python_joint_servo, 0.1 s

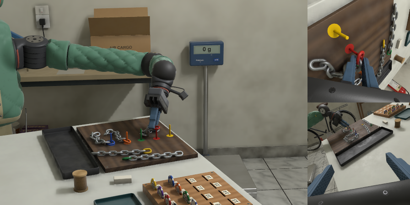R joints 49 43 -26 128 -102 65 9, 688 -109 186, 46 80 -39, 85 -53 -7, 110. L joints 74 63 -66 91 -84 61 69, 906 426 40, 47 -46 -75, 53 -53 66, 13. Torso joints 444. Camera 2372 -289 617, -86 42 -29, 45 89 -2
right.servo_j([0.860, 0.757, -0.457, 2.239, -1.785, 1.139, 0.160])
right.gripper.move(0.110)
left.servo_j([1.297, 1.093, -1.144, 1.593, -1.461, 1.063, 1.205])
left.gripper.move(0.013)
torso.move(0.444)

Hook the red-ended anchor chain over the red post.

left.servo_j([1.298, 1.093, -1.145, 1.595, -1.462, 1.065, 1.206])
left.gripper.move(0.000)
